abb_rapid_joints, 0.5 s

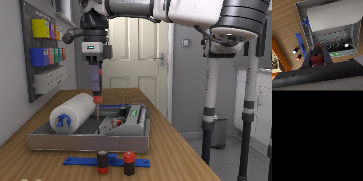R joints -52 96 78 115 79 98 -35, 672 -44 174, 0 -1 -100, -49 -87 1, 31. Torso joints 675. Base. Camera 861 565 278, -45 -87 -19, -89 46 -1
MoveAbsJ [-52.3,96.0,78.1,114.9,79.0,97.9,-34.5], vmax, fine, tool0;
g_MoveTo 30.5;
Set_torso [674.9];
Set_base [0.0,0.0,0.0];

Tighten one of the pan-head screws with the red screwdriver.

MoveAbsJ [-52.3,96.4,78.6,114.6,79.0,97.5,34.9], vmax, fine, tool0;
g_MoveTo 20.9;
